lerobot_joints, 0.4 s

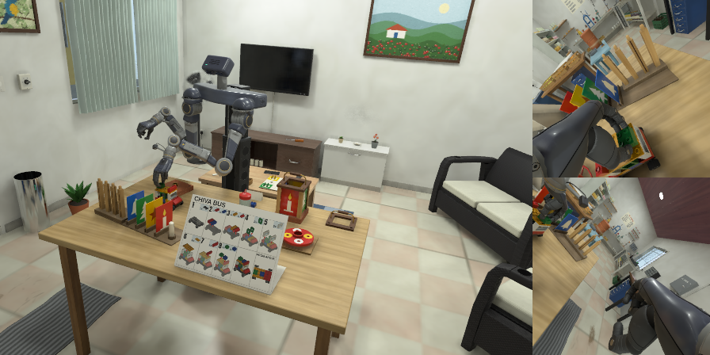R joints 83 8 -17 132 59 -97 -53, 349 -374 242, 46 -14 -88, 87 28 41, 20, tips 16 22 107, 17 72 108, 6 43 74, -10 40 66, -21 39 59. L joints 5 40 -50 88 -3 -95 61, 538 42 123, 1 -1 -100, -95 -32 -1, 26, tips 15 -25 124, 24 -66 125, 7 -67 125, -10 -43 56, -22 -41 51. Torso joints 600. Base. Camera 1656 1549 906, -75 -55 -37, -61 79 6
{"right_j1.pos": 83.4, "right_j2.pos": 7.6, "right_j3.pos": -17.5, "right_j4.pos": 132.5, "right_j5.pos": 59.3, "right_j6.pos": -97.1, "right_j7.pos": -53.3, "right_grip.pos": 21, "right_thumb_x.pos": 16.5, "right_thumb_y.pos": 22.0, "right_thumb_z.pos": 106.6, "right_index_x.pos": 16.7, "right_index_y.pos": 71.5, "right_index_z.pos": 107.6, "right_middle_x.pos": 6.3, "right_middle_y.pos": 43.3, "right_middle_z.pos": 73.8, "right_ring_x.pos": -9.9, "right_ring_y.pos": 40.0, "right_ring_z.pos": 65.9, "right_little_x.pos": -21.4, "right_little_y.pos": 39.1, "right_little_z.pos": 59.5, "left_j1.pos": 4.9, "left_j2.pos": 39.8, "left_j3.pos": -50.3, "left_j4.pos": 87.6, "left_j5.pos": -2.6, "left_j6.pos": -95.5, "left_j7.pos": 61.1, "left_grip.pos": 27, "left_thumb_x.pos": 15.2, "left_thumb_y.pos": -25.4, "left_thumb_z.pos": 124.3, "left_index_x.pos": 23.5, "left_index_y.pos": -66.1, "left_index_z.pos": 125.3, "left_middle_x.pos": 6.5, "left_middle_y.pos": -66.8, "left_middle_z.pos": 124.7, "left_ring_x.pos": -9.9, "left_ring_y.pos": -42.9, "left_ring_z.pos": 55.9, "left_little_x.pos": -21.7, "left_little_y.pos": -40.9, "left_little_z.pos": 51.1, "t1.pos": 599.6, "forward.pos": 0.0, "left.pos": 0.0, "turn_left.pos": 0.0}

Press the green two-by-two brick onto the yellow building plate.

{"right_j1.pos": 83.2, "right_j2.pos": 7.8, "right_j3.pos": -17.7, "right_j4.pos": 132.3, "right_j5.pos": 59.0, "right_j6.pos": -96.9, "right_j7.pos": -53.1, "right_grip.pos": 21, "right_thumb_x.pos": 16.5, "right_thumb_y.pos": 22.0, "right_thumb_z.pos": 106.6, "right_index_x.pos": 16.3, "right_index_y.pos": 71.9, "right_index_z.pos": 108.4, "right_middle_x.pos": 6.3, "right_middle_y.pos": 43.3, "right_middle_z.pos": 73.9, "right_ring_x.pos": -9.9, "right_ring_y.pos": 40.0, "right_ring_z.pos": 65.9, "right_little_x.pos": -21.1, "right_little_y.pos": 39.1, "right_little_z.pos": 59.6, "left_j1.pos": 5.1, "left_j2.pos": 38.6, "left_j3.pos": -50.6, "left_j4.pos": 86.2, "left_j5.pos": -3.1, "left_j6.pos": -93.5, "left_j7.pos": 61.4, "left_grip.pos": 11, "left_thumb_x.pos": 19.7, "left_thumb_y.pos": -65.0, "left_thumb_z.pos": 106.7, "left_index_x.pos": 20.5, "left_index_y.pos": -45.2, "left_index_z.pos": 117.3, "left_middle_x.pos": 5.5, "left_middle_y.pos": -48.3, "left_middle_z.pos": 116.7, "left_ring_x.pos": -10.0, "left_ring_y.pos": -43.2, "left_ring_z.pos": 55.8, "left_little_x.pos": -21.7, "left_little_y.pos": -41.9, "left_little_z.pos": 51.1, "t1.pos": 599.2, "forward.pos": -0.1, "left.pos": 0.0, "turn_left.pos": 0.0}
